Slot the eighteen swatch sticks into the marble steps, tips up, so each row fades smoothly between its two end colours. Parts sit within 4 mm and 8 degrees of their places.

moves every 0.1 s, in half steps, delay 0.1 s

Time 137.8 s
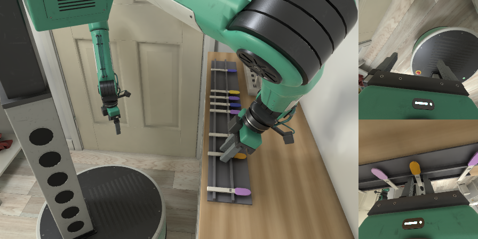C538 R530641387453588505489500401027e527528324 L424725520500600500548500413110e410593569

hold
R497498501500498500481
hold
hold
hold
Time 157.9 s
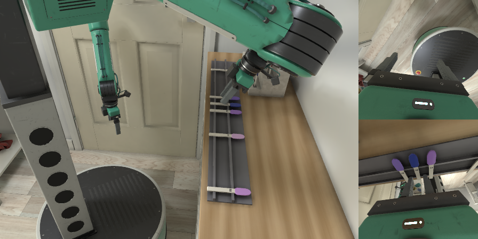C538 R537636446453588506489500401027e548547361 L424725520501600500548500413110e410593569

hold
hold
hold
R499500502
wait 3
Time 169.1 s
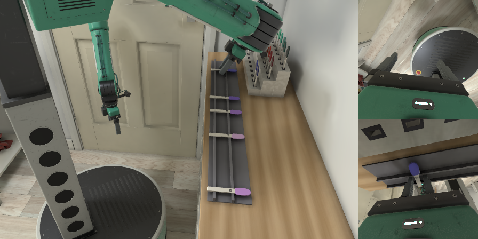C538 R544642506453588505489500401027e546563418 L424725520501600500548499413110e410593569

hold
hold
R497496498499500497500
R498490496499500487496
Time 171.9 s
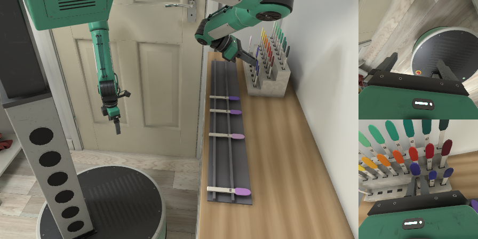C538 R574624490587548490489499401011e552545423 L424725520501600500548499413110e410593569

R499504497
R499502497500500500500
hold
hold
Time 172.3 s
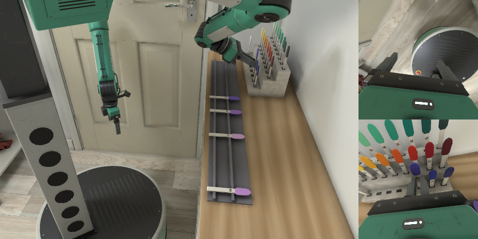C538 R574625490588547490489499401011e552546423 L424725520501600500548499413110e410593569

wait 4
R497502498
R497506498
R497510498e497502508
R498512499
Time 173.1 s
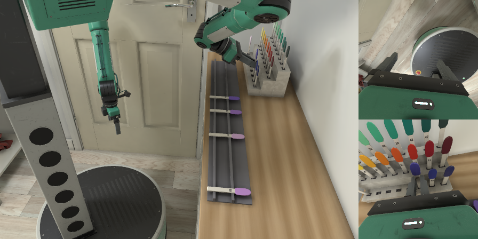C538 R574626490588547490489499401011e551547423 L424725520501600500548499413110e410593569

R498518499
R499524497
R498524496
R499516497
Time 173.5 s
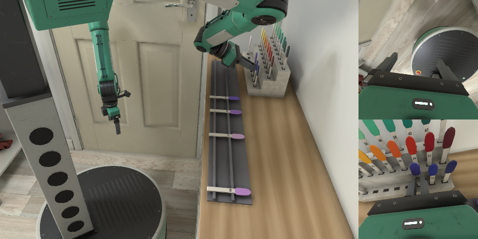C538 R574629490588547490489499401011e550549425 L424725520501600500548499413110e410593569

R498508499
hold
hold
hold
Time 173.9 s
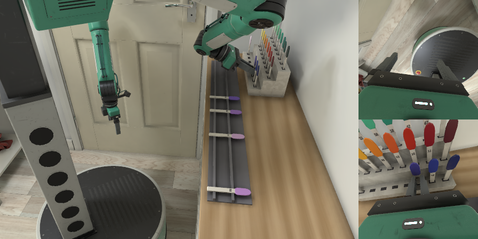C538 R574632490588547490489499401011e550551425 L424725520501600500548499413110e410593569

R499500497500500500516
hold
hold
hold
R497496498501500503500
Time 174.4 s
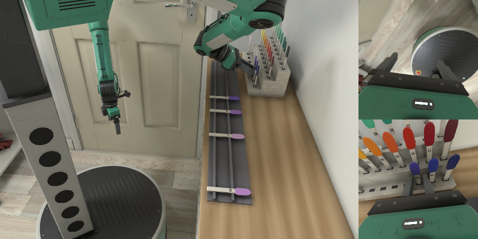C538 R574633490588547490489499401027e549551425 L424725520501600500548499413110e410593569

R488492499501500513500
R480488501503500524500
R467484502504500532500e516474477
R457480502505500538500
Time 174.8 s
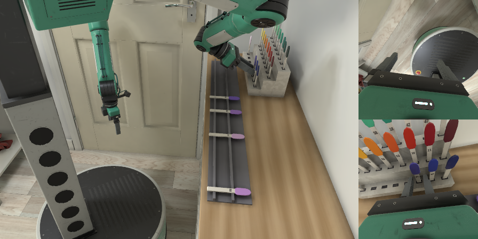C538 R572632490583555490489499401027e551549423 L424725520501600500548499413110e410593569

R449478503504500539500
R446482501504500539500
R446486490504500539500
R450492477504500539500e512488455
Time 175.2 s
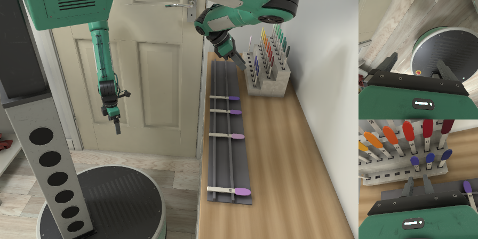C538 R563628491568573492489499401027e554545417 L424725520501600500548499413110e410593569

R457498463504500539500e513488443
R465500456504500539500
R469502449504502539500
R470504448504502539500
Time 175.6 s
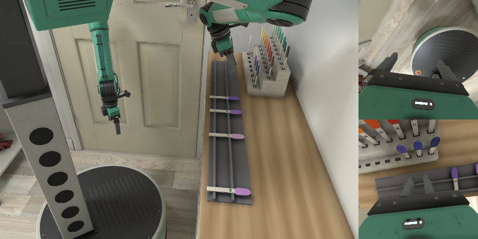C538 R552627485541591495489499401027e556543405 L424725520501600500548499413110e410593569

R472504446504500539500
R473504447505500538500
R473506447505500538500e495496431
R475508448504500539500e493496437
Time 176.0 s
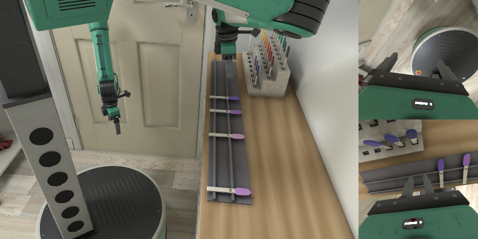C538 R546628474513599498489500401027e556543389 L424725520501600500548499413110e410593569

R475510448504500539500e489502439
R475512448504500539500e487508442
R477514452504500539500e485512451
R480516462504500539500e486516464
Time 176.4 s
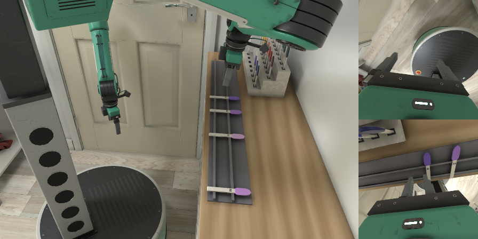C538 R541631463485599502489500401027e554543375 L424725520501600500548500413110e410593569

R485518473504500537500e488518479
R491518482503500531500
R494514491502500521500
R495510497503500514500
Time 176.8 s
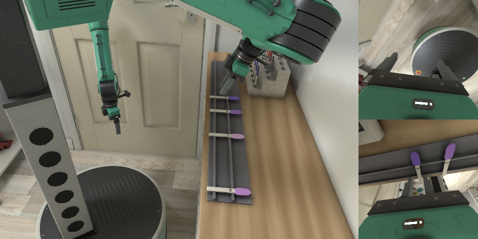C538 R538634457459591505489500401027e551547370 L424725520501600500548500413110e410593569

hold
hold
hold
hold
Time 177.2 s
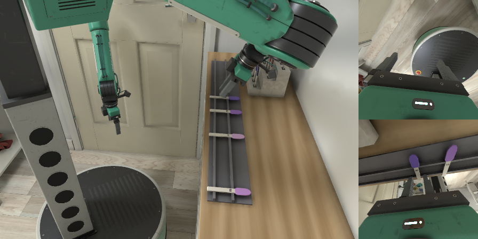C538 R538636456454588506488500401027e551548370 L424725520501600500548500413110e410593569

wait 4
R497500501
hold
hold
hold
R498510499499498502500
R498520499
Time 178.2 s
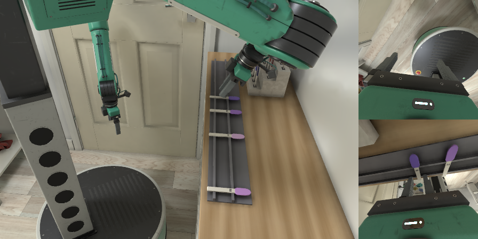C538 R538636457454588506489500401027e551549370 L424725520501600500548500413110e410593569

R500524500
R500520500
R498514499
R498508499
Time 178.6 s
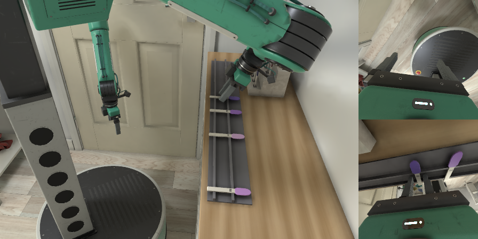C538 R538641457453588505489500401027e550551372 L424725520501600500548500413110e410593569

hold
hold
R498498499501500498481
hold
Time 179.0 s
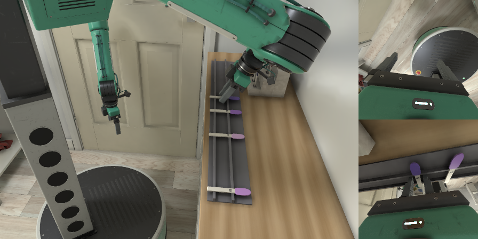C538 R538642457453588505489500401027e550552372 L424725520501600500548500413110e410593569

hold
hold
R498496499499500497500
R499486502499500487496
R502474508497500476500
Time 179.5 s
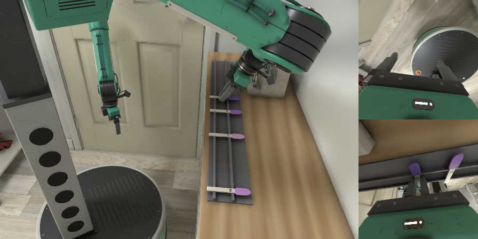C538 R538642457454589505489500401011e550551372 L424725520501600500548500413110e410593569

R508464520496500468500
R513458534496500463500
R517460546496500461500e521470544
R520466553496500461500e521474558
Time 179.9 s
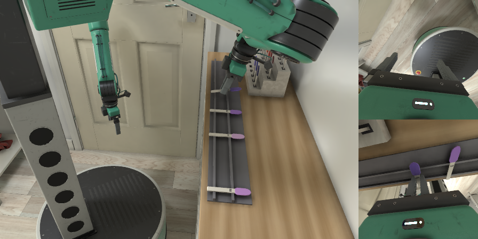C538 R540635461474596503490500401011e552546374 L424725520501600500548500413110e410593569

R523470558496500461500
R523474558496500461500
R522478559496500461500
R524480560496500461500
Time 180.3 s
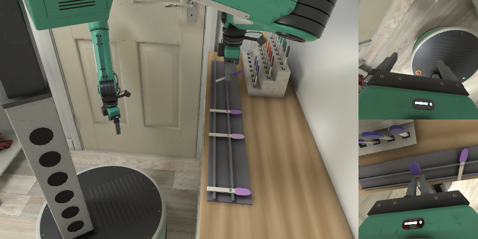C538 R545629472502600500490500401011e556542386 L424725520501600500548499413110e410593569

R525482559496502461500
R527482560496500461500e500492588
R528482558496500461500e496490590
R532480556496500461500
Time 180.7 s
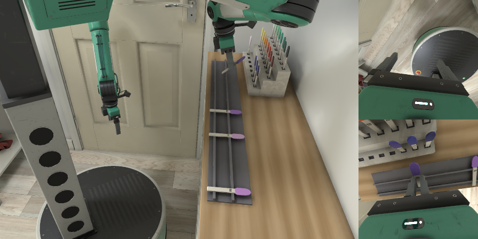C538 R551626485530595496489499401011e557541403 L424725520501600500548499413110e410593569

R534482553497500459500
R540484547497500459500
R548486536496500461500e486496563
R557488523496500461500e487494550
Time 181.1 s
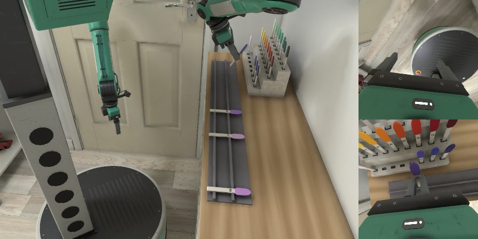C538 R558622497557582493489499401011e554540420 L424725520501600500548499413110e410593569

R559498507496500461500e488502538
R553506498496500461500
R539512493496500463500
R526514494497500469500
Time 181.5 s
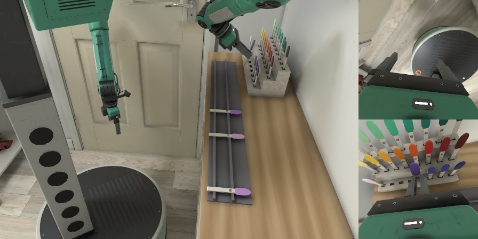C538 R571622500578562491489499401011e552541429 L424725520501600500548499413110e410593569

R515512496498500479500
R508508496497500486500
R502506497500500493500
R499506497
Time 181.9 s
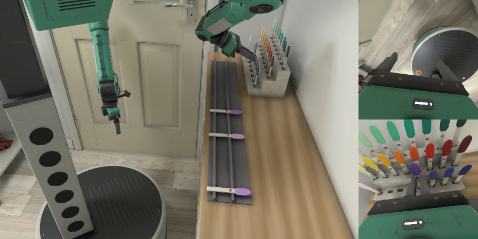C538 R575624500587548489488499401011e549544433 L424725520501600500548499413110e410593569

R499504497
hold
hold
hold
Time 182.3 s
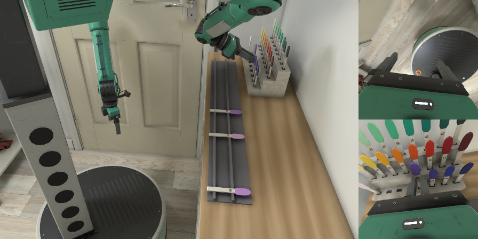C538 R575626499588547490489499401011e549546433 L424725520501600500548499413110e410593569

hold
hold
R501496496
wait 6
R497502498
R497506498
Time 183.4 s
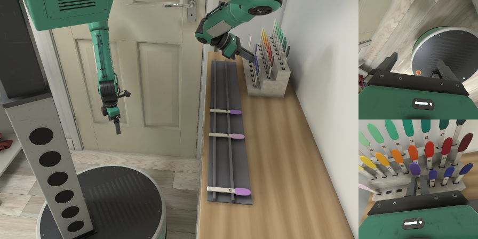C538 R575625499588547490489499401011e549545433 L424725520501600500548499413110e410593569

R498510496
R499512497
R499518497e493508510
R498524499
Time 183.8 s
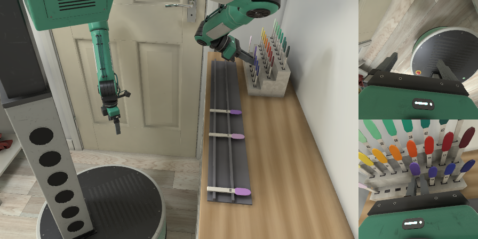C538 R575628499588547490488499401011e548547433 L424725520501600500548499413110e410593569

R498522499
R498516496
R498508496
hold
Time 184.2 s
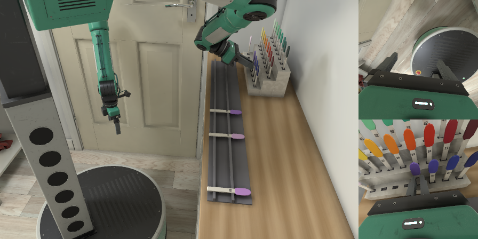C538 R575632499588547490489499401011e547549434 L424725520501600500548499413110e410593569

hold
R498498499500500500516
hold
R499498497
hold
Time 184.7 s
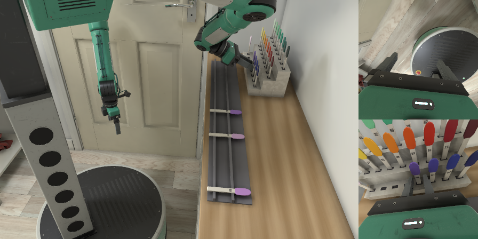C538 R575633499588547490489499401027e547550434 L424725520501600500548499413110e410593569

R497498498501500503500
R486492500501500513500
R470484501503500524500
R452476503504500532500
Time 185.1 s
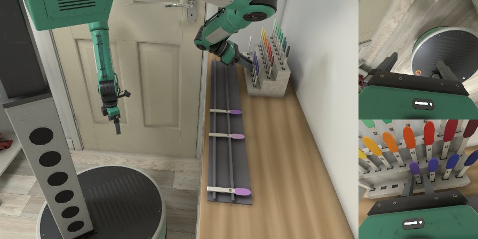C538 R574632499586550490489499401027e547549433 L424725520501600500548499413110e410593569

R437474500505500538500e518474478
R431478487504500539500
R434484469504500539500
R447494444504500539500
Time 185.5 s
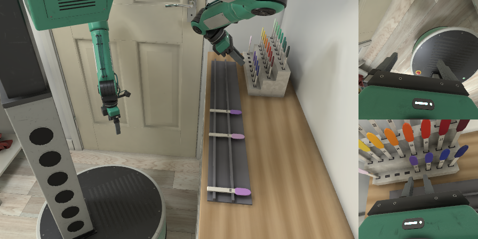C538 R562628499570571492489500401027e551544427 L424725520501600500548499413110e410593569

R460500428504500539500e524490409
R467504418504500539500e521486403
R469504418504500539500e515488401
R472504417503500541500e510490395
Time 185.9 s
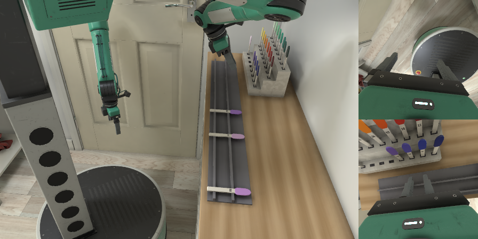C538 R553627488551586494489500401027e556542410 L424725520501600500548499413110e410593569

R474504419504502539500e504490396
R474504419504502539500
R475506417504500539500
R477506418504500539500
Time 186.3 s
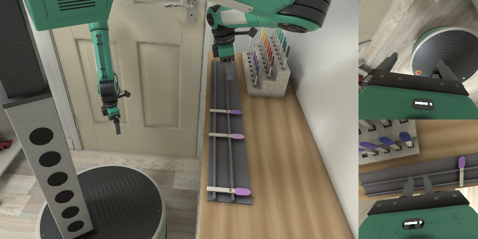C538 R547628472524597497489500401027e557540388 L424725520501600500548499413110e410593569

R475506420504500539500
R475508420504500539500
R474510421504500539500
R477512428504500539500e477494435
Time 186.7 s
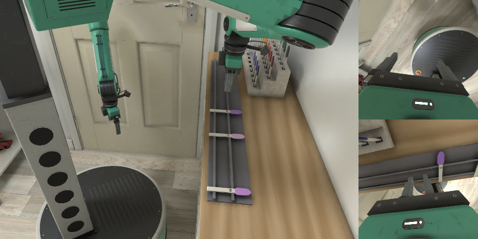C538 R542630455496600500489500401027e553539367 L424725520501600500548500413110e410593569

R481514436504500539500
R485516451504500537500
R488518465503500531500
R491514482502500521500
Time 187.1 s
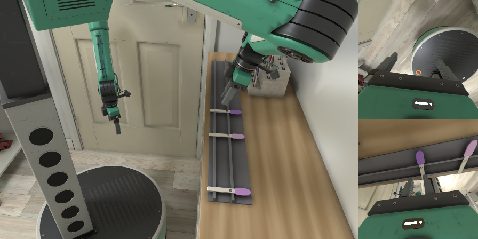C538 R537633439464593504489500401027e548538355 L424725520501600500548500413110e410593569

R494510491503500514500
R497506498
hold
hold
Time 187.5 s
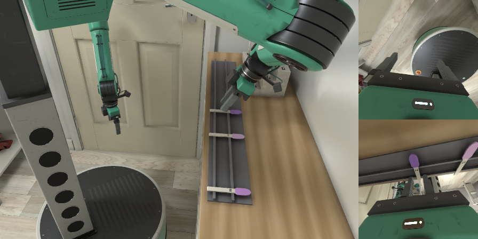C538 R536636436453588506489501401027e547541354 L424725520500600500548500413110e410593569

R498498499
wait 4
R499498502499500502500
hold
hold
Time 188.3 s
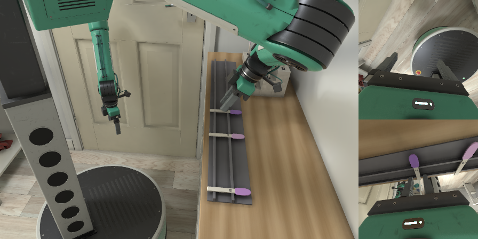C538 R536636436454588506489501401027e547541354 L424725520501600500548500413110e410593569

hold
R497510501
R497522501
R497526501500498500500
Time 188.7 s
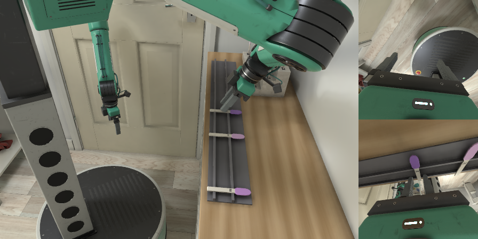C538 R536637437453588505489500401027e547541355 L424725520501600500548500413110e410593569

R497522501
R498514499
R498506499
hold
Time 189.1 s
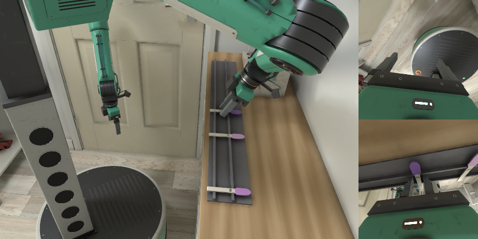C538 R536642437453588505490500401027e547544357 L424725520500600500548500413110e410593569

hold
R498498499501500498481
hold
hold
